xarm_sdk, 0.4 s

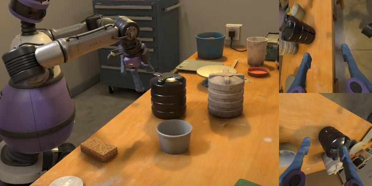R 405 -458 176, 33 26 -91, 60 68 42, 84. L 446 -167 124, -5 -69 -72, -79 47 -39, 87. Camera 79 -1527 577, 25 89 -38, 95 -30 -6
right.set_servo_cartesian([404.7, -457.8, 176.4, 155.3, 3.7, 136.7])
right.set_gripper_position(714)
left.set_servo_cartesian([446.3, -167.2, 124.0, -151.6, -34.5, -138.0])
left.set_gripper_position(740)

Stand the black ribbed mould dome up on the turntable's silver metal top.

right.set_servo_cartesian([418.5, -474.2, 173.0, 149.9, 2.1, 127.5])
left.set_servo_cartesian([446.3, -196.6, 117.4, -148.4, -44.1, -130.0])
